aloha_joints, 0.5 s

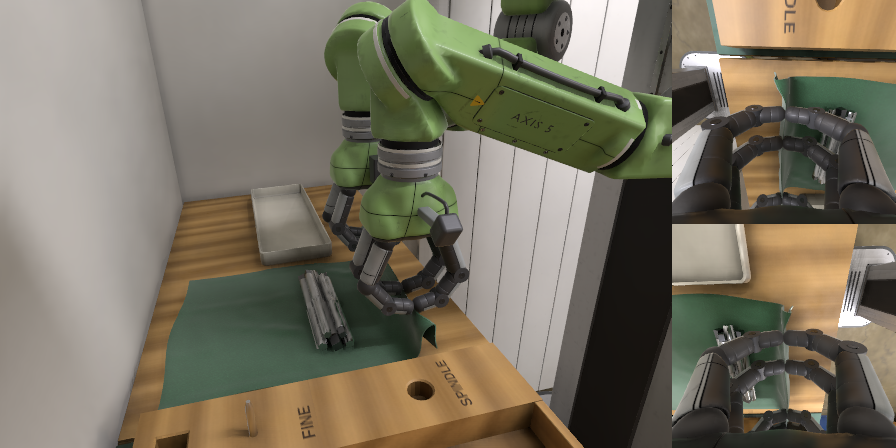R joints -31 -17 60 72 114 155 -35, 407 0 48, 0 0 -100, -100 0 0, 0, tips 18 -7 131, 18 7 131, -18 7 131, -18 -6 131. L joints -10 -36 74 74 121 146 -48, 406 140 42, 0 0 -100, 100 0 0, 0, tips 18 8 130, 18 -6 130, -18 -8 130, -18 6 131. Torso joints 694. Base. Camera 554 516 314, -18 -90 -40, -98 22 -5
[-0.175, -0.625, 1.287, 1.290, 2.120, 2.550, -0.843, 0.00, 0.018, 0.008, 0.130, 0.018, -0.006, 0.130, -0.018, -0.008, 0.130, -0.018, 0.006, 0.131, -0.543, -0.305, 1.054, 1.265, 1.987, 2.706, -0.616, 0.00, 0.018, -0.007, 0.131, 0.018, 0.007, 0.131, -0.018, 0.007, 0.131, -0.018, -0.006, 0.131, 0.694, 0.000, 0.000, 0.000]

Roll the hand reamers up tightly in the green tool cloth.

[-0.147, -0.343, 1.266, 1.040, 2.102, 2.571, -0.889, 0.00, 0.018, -0.002, 0.124, 0.018, 0.008, 0.121, -0.018, 0.008, 0.121, -0.018, -0.009, 0.120, -0.460, -0.038, 0.975, 1.064, 2.019, 2.667, -0.664, 0.00, 0.018, 0.003, 0.124, 0.018, -0.009, 0.121, -0.018, -0.008, 0.121, -0.018, 0.010, 0.121, 0.694, 0.000, 0.000, 0.000]
